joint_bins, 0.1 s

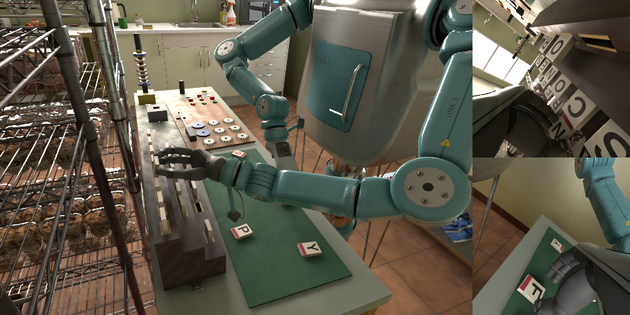R joints 63 17 -105 109 37 -43 28, 275 78 44, -3 2 -100, 17 99 2, 39, tips 15 20 125, 21 73 125, 4 74 126. L joints 39 30 -71 86 -98 -29 47, 581 61 176, 99 2 16, -1 100 -2, 28, tips 15 -23 124, 21 -67 125, 4 -66 125. Torso joints 352. Base. Camera 597 563 501, -30 -79 -53, -94 33 3

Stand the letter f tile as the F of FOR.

125 128 127 125 123 130 130 103 128 128 128 128 128 128 128 128 128 129 127 125 123 122 123 134 36 128 128 128 128 128 128 128 128 128 128 128 128 128
